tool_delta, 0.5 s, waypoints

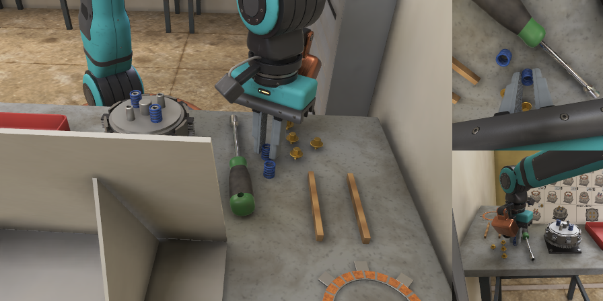R 64 370 491, 0 100 0, -84 0 54, 16. Camera 391, 0 61 79, 100 0 0

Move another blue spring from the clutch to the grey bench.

R500501494500500505515
